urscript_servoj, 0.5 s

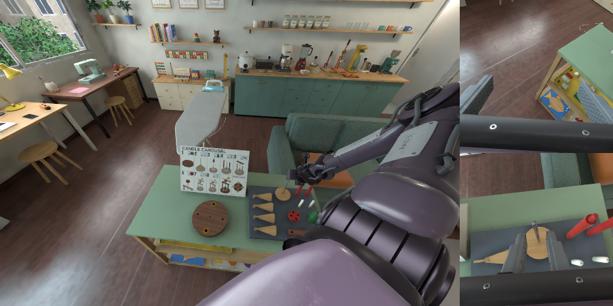R joints -17 109 -47 106 -1 -25 -40, 359 -592 238, 44 -39 -81, -66 -75 0, 24. L joints -1 113 -110 140 74 1 -112, 240 397 347, 83 -2 -56, 7 -99 13, 110. Torso joints 916. Base. Head -34 43. Camera 136 -32 873, 60 -42 -69, -56 -83 1
servoj([-0.2902, 1.8982, -0.8283, 1.8514, -0.0141, -0.4366, -0.7056]) # right
rq_move(199) # right
servoj([-0.0169, 1.9734, -1.9280, 2.4506, 1.2949, 0.0208, -1.9476]) # left
rq_move(0) # left
set_torso([0.916])
set_base([0.000, 0.000, 0.0000])
set_head([-0.5960, 0.7522])

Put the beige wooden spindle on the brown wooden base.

servoj([-0.3145, 1.6934, -0.6993, 1.6644, -0.0924, -0.3923, -0.8377]) # right
set_base([0.000, 0.000, 0.0002])
set_head([-0.5937, 0.7526])
